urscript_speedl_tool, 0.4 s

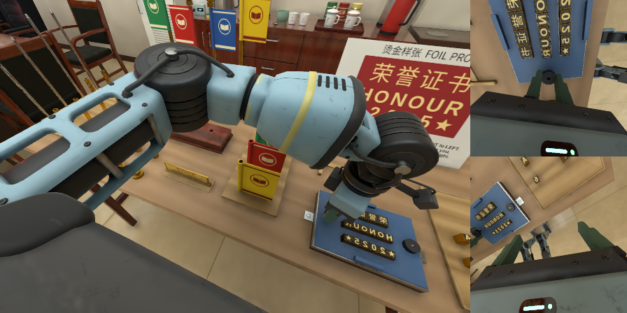R 427 256 -7, 1 100 1, 75 0 -66, 110. L 216 382 172, 0 100 -1, -67 0 -74, 25. Base. Head 23 49. Camera 439, 0 75 66, 100 0 0

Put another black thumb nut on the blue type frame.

speedl(in_tool([0.000, 0.000, 0.000, 0.00, 0.00, 0.00]), a=5) # right
rq_move(0) # right
speedl(in_tool([-0.012, 0.006, 0.019, 0.00, 0.00, -0.35]), a=5) # left
rq_move(218) # left
set_base([0.000, 0.000, 0.000])
set_head([0.00, 0.00])
